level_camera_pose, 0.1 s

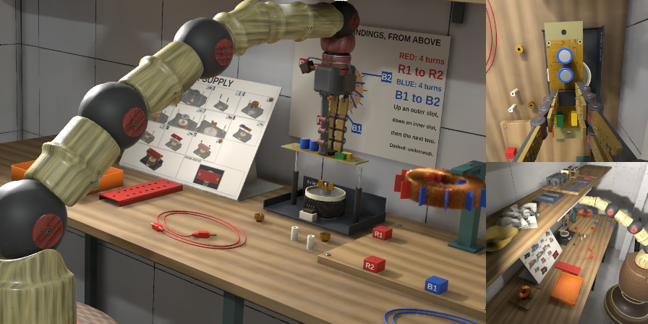R 216 410 1767, 0 100 -1, 66 1 75, 27. Base. Camera 585, 1 25 97, 100 -6 0
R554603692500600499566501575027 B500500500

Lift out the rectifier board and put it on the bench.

R547606687500600499566501575017
